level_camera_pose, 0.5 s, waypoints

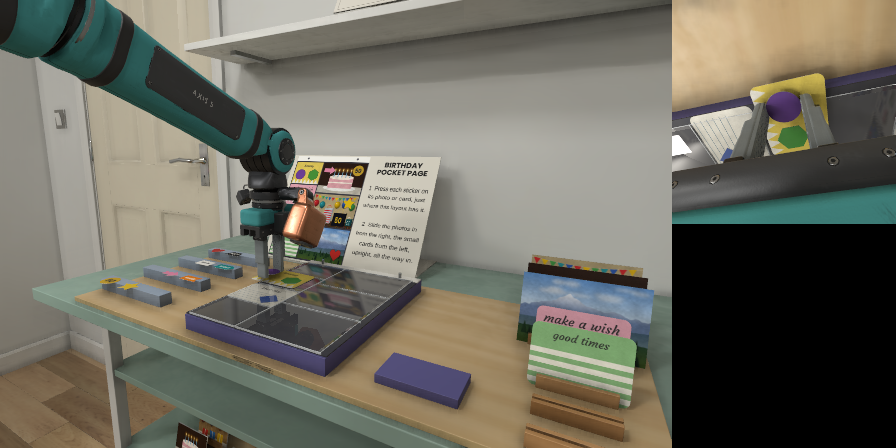R -126 231 750, 0 100 0, 51 0 86, 35. Camera 288, 0 19 98, 100 0 0
R468558437500600500551500586035

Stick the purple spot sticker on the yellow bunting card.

R468559437500600500551500586050
